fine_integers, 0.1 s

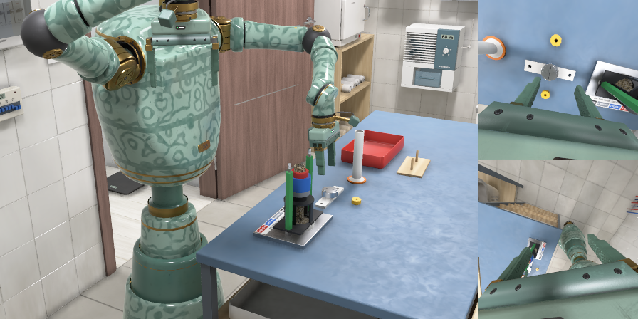R 370 -383 471, 0 0 -100, -84 -54 0, 110. L 465 152 110, 10 0 -99, 1 -100 0, 66. Base. Camera 1056 -1315 753, -48 80 -37, 86 51 -2
37036,-38349,47100,-27543,15100,-13,11000,46455,15214,11017,-31369,-82,-1616,6644,0,0,0

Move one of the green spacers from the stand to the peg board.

37029,-38365,47101,-27541,15097,-16,11000,46067,12413,16627,-31193,-65,-3209,6644,11,-2,1
